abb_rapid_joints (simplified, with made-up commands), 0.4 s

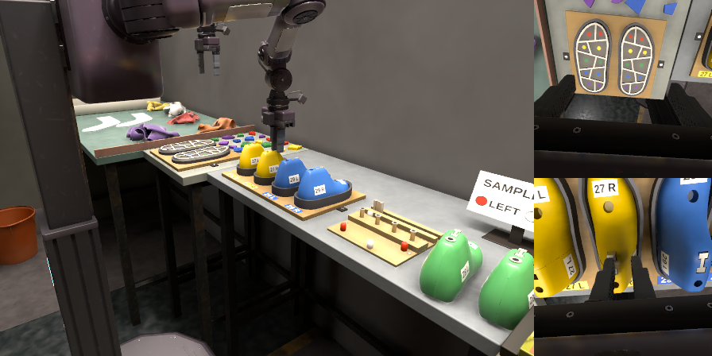R joints 97 17 -117 89 -65 8 -18, 488 -60 122, 0 1 -100, 0 -100 -1, 19. L joints 143 51 -143 98 -79 29 125, 481 359 328, 0 0 -100, 0 -100 0, 110. Torso joints 871. Base. Camera -178 -926 430, 55 76 -35, 81 -59 0
T_ROB_R: MoveAbsJ [97.3,17.3,-116.8,88.8,-64.8,7.7,-18.2], v10, fine, tool0;
T_ROB_R: g_MoveTo 18.8;
T_ROB_L: MoveAbsJ [143.0,50.9,-142.6,97.5,-79.0,29.0,124.7], v10, fine, tool0;
T_ROB_L: g_MoveTo 110.0;
Set_torso [871.4];
Set_base [0.0,0.0,0.0];

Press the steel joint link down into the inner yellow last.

T_ROB_R: MoveAbsJ [97.9,17.6,-116.6,89.7,-65.5,7.2,-17.3], v10, fine, tool0;
T_ROB_L: MoveAbsJ [143.2,50.9,-142.5,97.6,-79.2,29.1,124.7], v10, fine, tool0;
Set_base [0.1,0.0,0.0];
